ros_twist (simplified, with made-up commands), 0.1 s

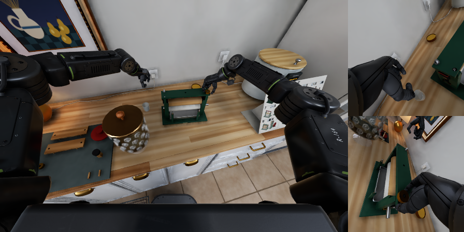R 656 -193 216, 0 0 -100, 40 91 0, 21, tips 12 13 105, 12 57 106, 6 36 62, -9 34 55, -18 33 50. L 674 153 252, -4 -8 -100, -97 23 2, 15, tips 14 -20 90, 15 -59 92, 5 -37 62, -8 -34 55, -18 -33 50. Base. Head 0 52. Camera 131 -1 659, 61 0 -79, 0 -100 0

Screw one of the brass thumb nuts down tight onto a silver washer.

right_twist: {linear: {x: 0.001, y: 0.012, z: -0.001}, angular: {x: 0.00, y: 0.00, z: -0.44}}
right_gripper: {position: 0.016}
right_thumb: {thumb_x: 0.009, thumb_y: 0.056, thumb_z: -0.010}
right_index: {index_x: 0.010, index_y: 0.005, index_z: -0.009}
right_middle: {middle_x: 0.000, middle_y: 0.000, middle_z: 0.000}
right_ring: {ring_x: 0.000, ring_y: 0.000, ring_z: 0.000}
right_little: {little_x: 0.000, little_y: 0.000, little_z: 0.000}
left_twist: {linear: {x: 0.000, y: 0.000, z: 0.000}, angular: {x: 0.00, y: 0.00, z: 0.00}}
left_gripper: {position: 0.015}
left_thumb: {thumb_x: 0.000, thumb_y: 0.000, thumb_z: 0.000}
left_index: {index_x: 0.000, index_y: 0.000, index_z: 0.000}
left_middle: {middle_x: 0.000, middle_y: 0.000, middle_z: 0.000}
left_ring: {ring_x: 0.000, ring_y: 0.000, ring_z: 0.000}
left_little: {little_x: 0.000, little_y: 0.000, little_z: 0.000}
cmd_vel: {linear: {x: 0.000, y: 0.000}, angular: {z: 0.00}}
head: {pan: 0.00, tilt: 0.00}
